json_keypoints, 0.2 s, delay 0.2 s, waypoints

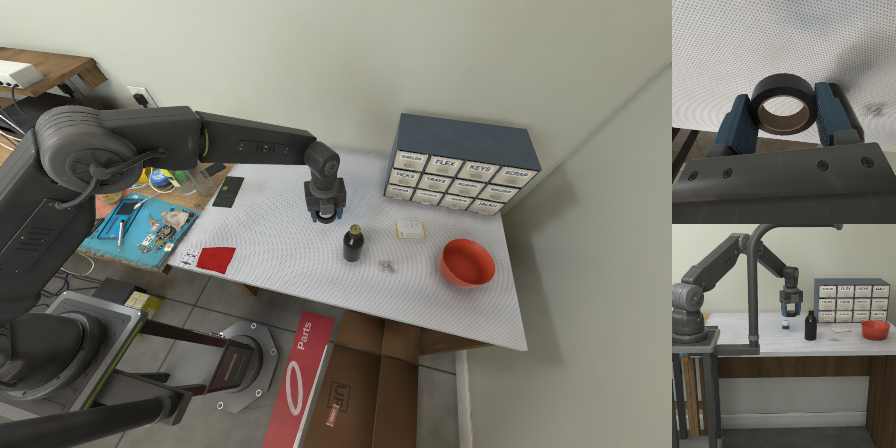R 429 -378 876, 0 0 -100, 37 -93 0, 56. Camera 88 -484 1373, 53 12 -84, 23 -97 0
{"arm": {"points": [428.7, -377.5, 995.6, 414.6, -342.3, 875.6, 442.9, -413.0, 875.7]}}

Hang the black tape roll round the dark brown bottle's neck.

{"arm": {"points": [396.4, -435.8, 1056.1, 385.1, -408.1, 936.1, 407.4, -463.7, 936.1]}}
